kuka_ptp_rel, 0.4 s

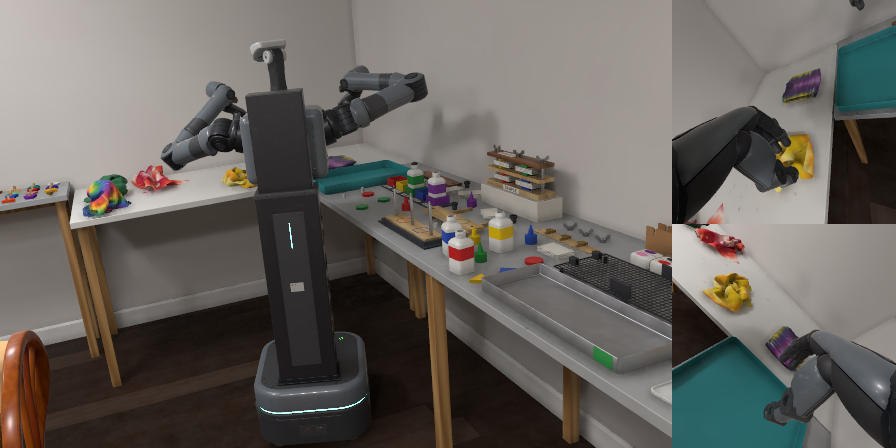R joints 80 94 -64 122 97 -57 20, 558 -227 271, 1 -1 -100, 86 50 0, 66, tips 17 5 124, 27 88 125, 6 88 125, -13 41 67. L joints 39 60 -8 119 73 -92 17, 557 233 269, 0 -1 -100, -86 50 0, 31, tips 17 -23 124, 26 -71 125, 6 -70 124, -13 -40 67. Torso joints 587. Base. Camera -2230 -222 669, 96 3 -29, 0 -100 -10

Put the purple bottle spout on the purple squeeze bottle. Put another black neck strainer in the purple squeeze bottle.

R: PTP_REL {A1 0.04, A2 0.44, A3 0.15, A4 0.43, A5 0.14, A6 0.00, A7 0.06}
R: GRIP(66.0)
L: PTP_REL {A1 0.07, A2 0.06, A3 0.20, A4 0.10, A5 0.57, A6 -0.36, A7 -0.27}
L: GRIP(30.9)
SET_base({forward 0.2, left 0.0, turn_left -6.54})
